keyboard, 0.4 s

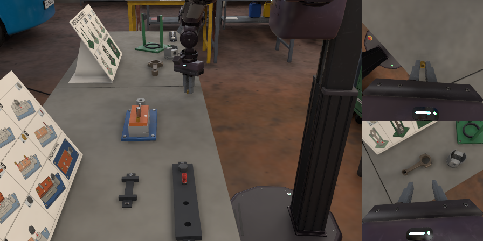R 6 377 1621, -50 84 22, 40 0 92, 45. L 30 543 1313, 0 100 0, -81 0 58, 12. Base. Camera 576, 0 46 89, 100 0 0

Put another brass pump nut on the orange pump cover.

L> a35 r47 s43 q25 x12
